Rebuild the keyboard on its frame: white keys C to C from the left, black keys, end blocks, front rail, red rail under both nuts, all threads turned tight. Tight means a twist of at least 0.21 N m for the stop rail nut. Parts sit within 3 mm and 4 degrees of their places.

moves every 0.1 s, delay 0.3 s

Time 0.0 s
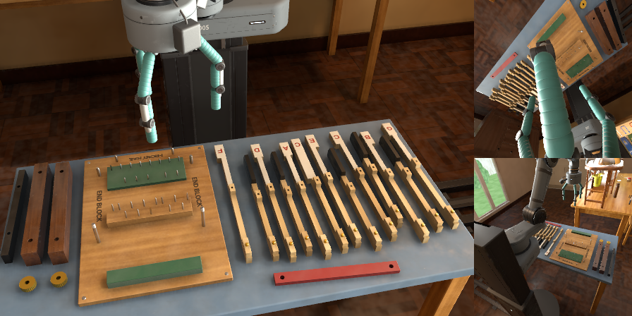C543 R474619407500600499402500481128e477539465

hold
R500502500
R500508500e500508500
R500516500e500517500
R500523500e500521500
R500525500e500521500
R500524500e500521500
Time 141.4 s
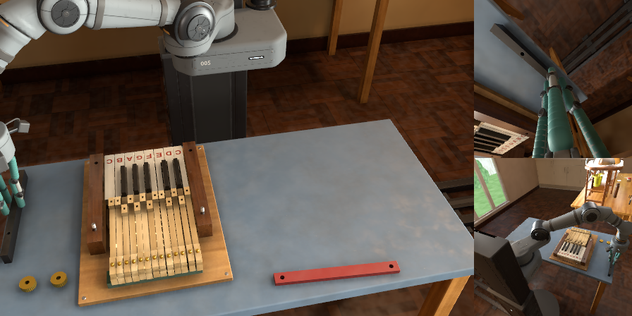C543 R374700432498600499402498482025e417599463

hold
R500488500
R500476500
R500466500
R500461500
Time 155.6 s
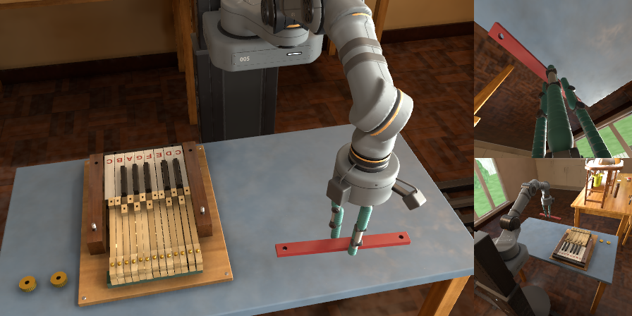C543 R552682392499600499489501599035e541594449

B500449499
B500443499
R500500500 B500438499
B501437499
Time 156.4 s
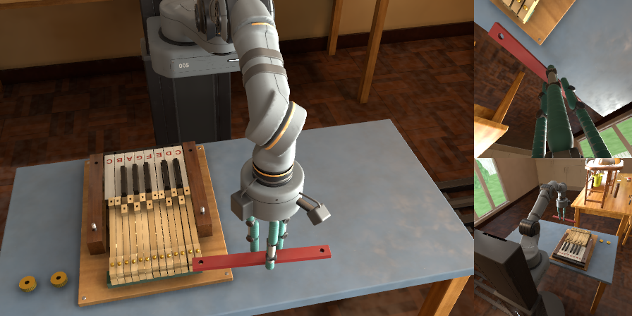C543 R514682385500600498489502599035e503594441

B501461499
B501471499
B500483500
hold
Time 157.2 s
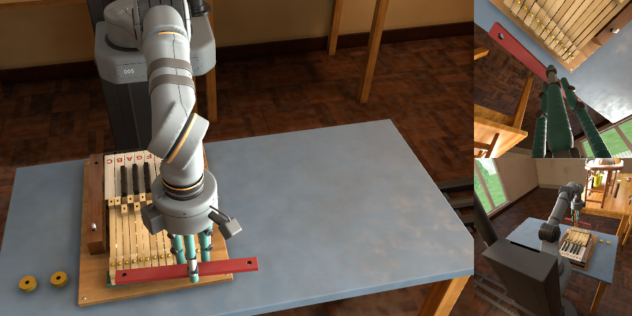C543 R481682378500600499490502599035e469594435

hold
hold
R494500509
R487500520500499500500
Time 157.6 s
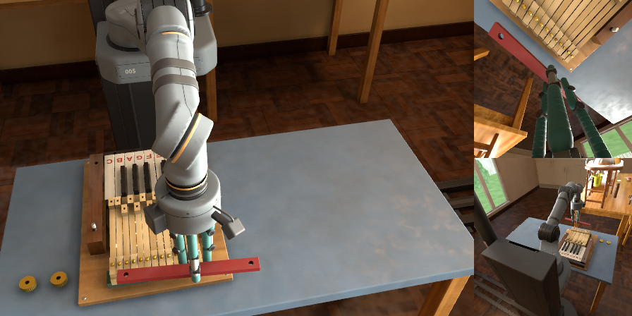C543 R481682378500600499490501599035e470594435

R482499530500498500500
R478498537501497501500
R475499540501497501500
R475500541501497501500
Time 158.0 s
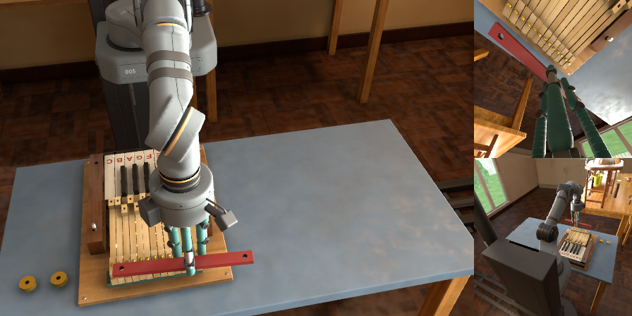C543 R477682384500600498489502599035e469590438

R475499541502497501500
R476499540502497501500
R478501535
R482503529502499500500
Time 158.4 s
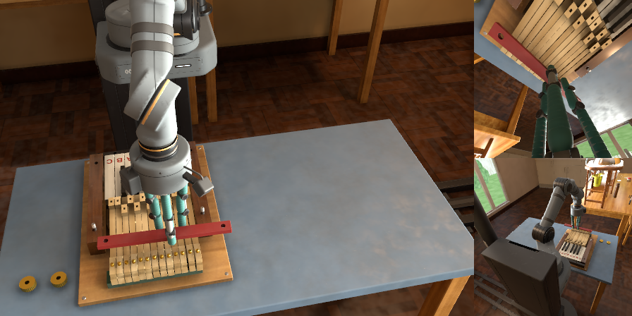C543 R467682401500600498484502599035e466578450

R489507518502499500500
R494511509
R498509504
hold
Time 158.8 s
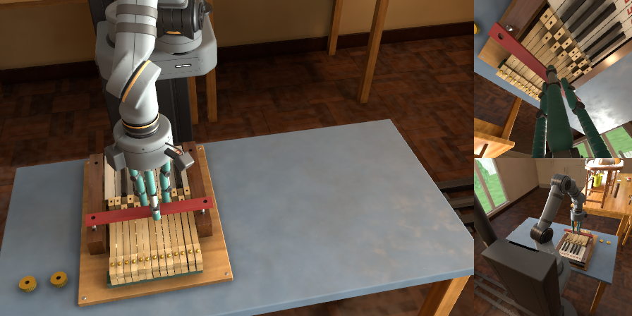C543 R459682414500600499482501598035e462571459

hold
hold
hold
R499500500
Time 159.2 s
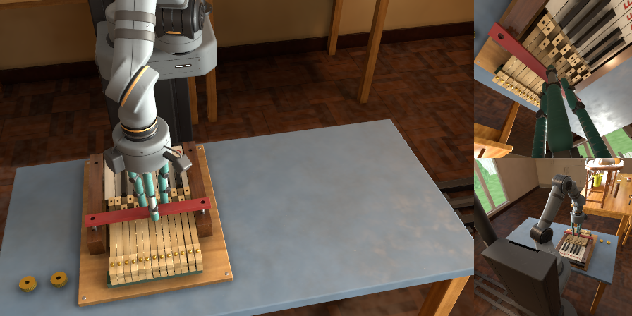C543 R457685417499600500481500598035e461572459

R498501500
R498503500
R499505500
R500505500
R500505500
R500506500
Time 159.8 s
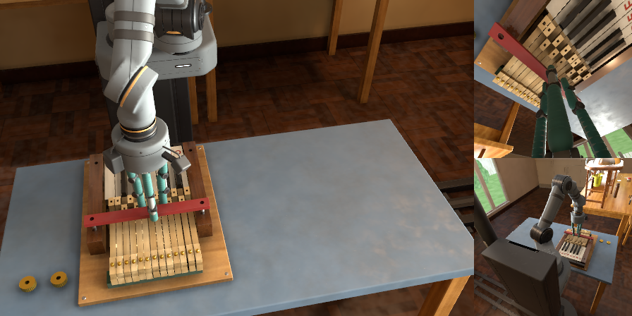C543 R457686417499600500481500598035e461572459

R500506500
R500505500
R500505500
R500506500
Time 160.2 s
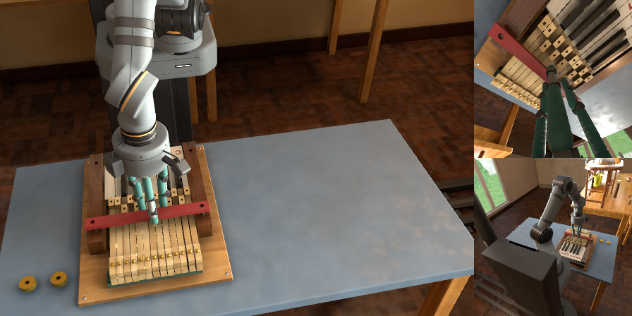C543 R456688417499600500481500598035e461573457

R501505500500500499510
R501502500499500499505
R500500500
hold
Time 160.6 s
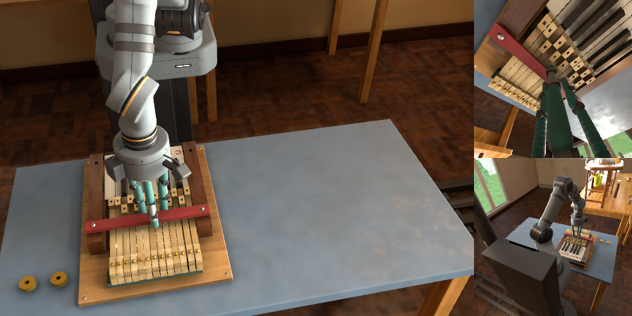C543 R456691417499600500481500598035e461574456

hold
hold
R498489499500497500500
R494479496500492500500
R483482488500478500500
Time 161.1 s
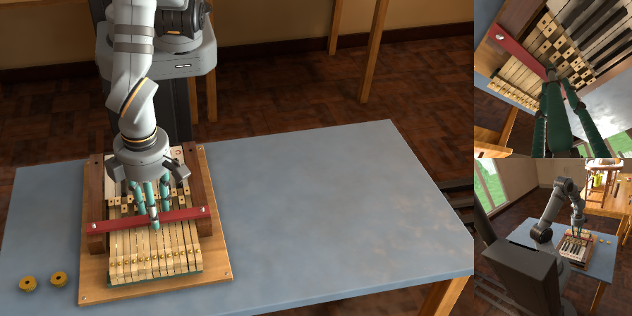C543 R457692417500600499481501598041e460574456

R472491481501464500496
R468497478501457500500
R469500480500456500500
R472500482500456499500
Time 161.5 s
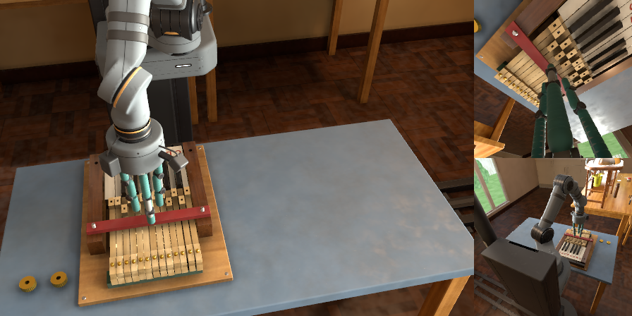C543 R453685415500600499465501594041e458572457

R473500482500455499500
R472501481499455500500
R472500481499455500500
R472499481499455499500
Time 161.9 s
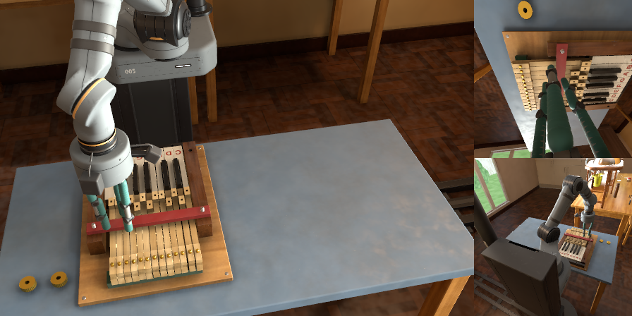C543 R440684406500600500415500553037e448574450

R471501481500455499500
R470502480500456500500
R470503480499456500500
R473510482499461500500
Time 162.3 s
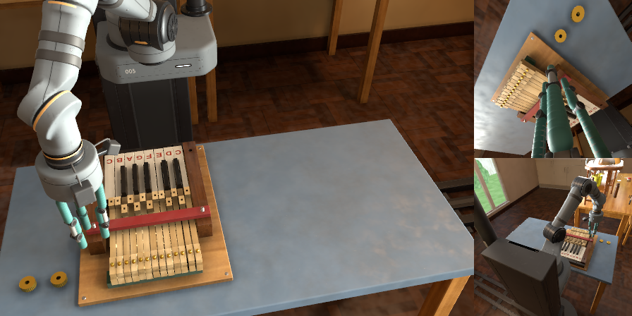C543 R428684397500600500401500486037e438577443

R478517486499469500500
R488520491499483500500
R496517496
R499509499
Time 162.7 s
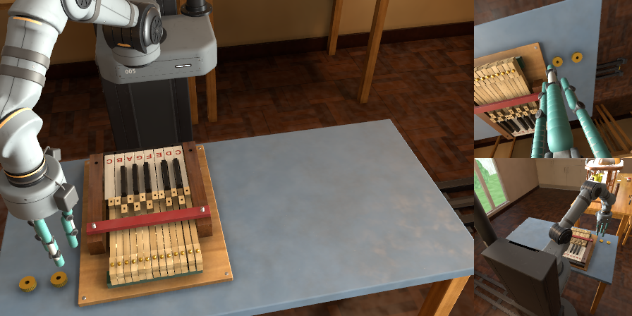C543 R416685390500600500424500435037e427582437

R500502501500500500500
hold
hold
R500508499499500500500
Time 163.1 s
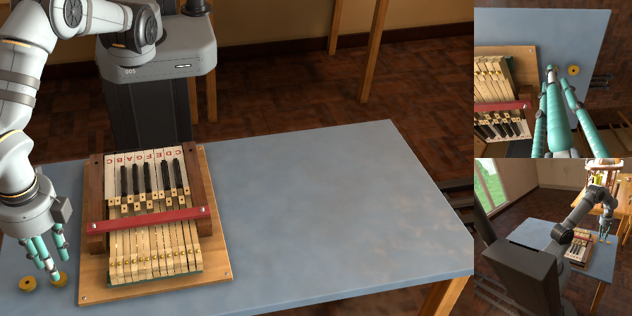C543 R411693386500600500440500420037e424587434

R500516499499500501500
R500520500e504512496
R500519500
R501516500
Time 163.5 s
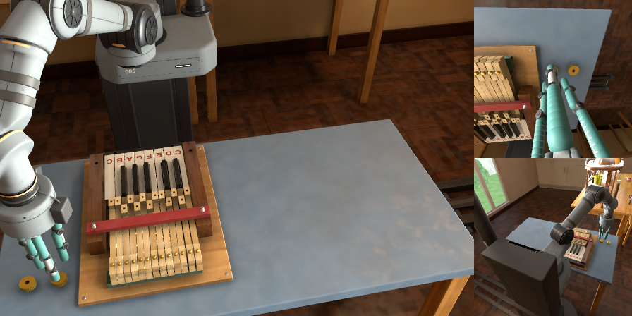C543 R411693386500600500440500420037e424588433

R500513500
R500507500
R500502500
hold
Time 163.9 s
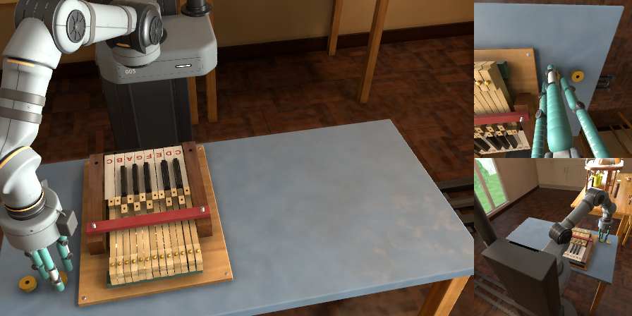C543 R412702386499600499440499420037e424593431

R500500500499500500482
hold
hold
hold
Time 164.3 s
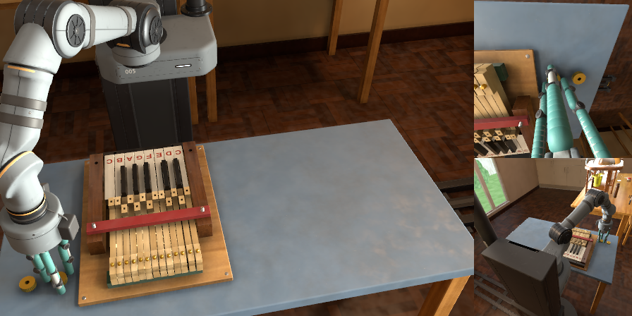C543 R411704386499600499440499420037e424594431

hold
hold
hold
hold
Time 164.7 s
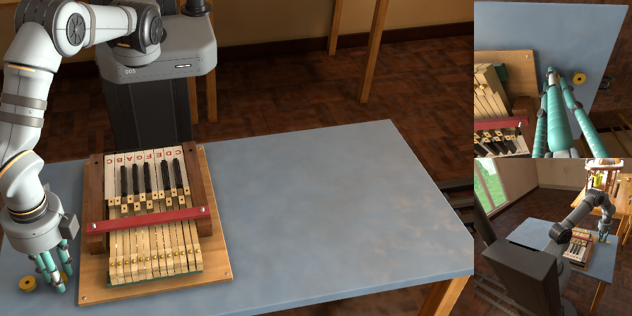C543 R412704386499600498440498420029e424594431

R500488500
R500475500
R502462501
R506456503501498500500
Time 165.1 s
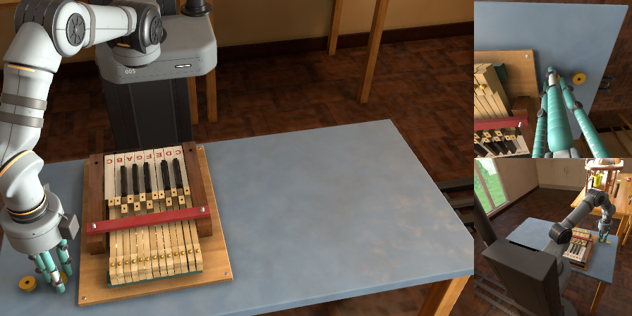C543 R411704386499600498440498420028e424594431

R518461509501493500500
R531470515501487500500
R540484519501484500500
R542495520501483500500
